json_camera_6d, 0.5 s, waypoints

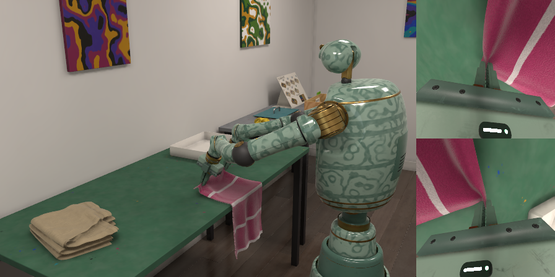R 87 140 2116, -34 82 46, -78 -52 35, 5. L -22 199 1919, -33 84 43, 79 49 -36, 4. Base. Camera 764, -3 -96 -27
{"right": {"position": [0.087, 0.140, 2.116], "rotation": [-0.525, 0.238, -0.817, -0.779, -0.522, 0.349], "gripper": 0.005}, "left": {"position": [-0.022, 0.199, 1.919], "rotation": [0.519, -0.222, 0.825, 0.789, 0.495, -0.363], "gripper": 0.004}, "base": [0.000, 0.000, 0.000]}

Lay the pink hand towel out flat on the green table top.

{"right": {"position": [0.087, 0.140, 2.116], "rotation": [-0.526, 0.238, -0.817, -0.779, -0.521, 0.349], "gripper": 0.007}, "left": {"position": [-0.023, 0.200, 1.919], "rotation": [0.519, -0.222, 0.825, 0.791, 0.492, -0.365], "gripper": 0.000}, "base": [0.015, 0.000, 0.000]}
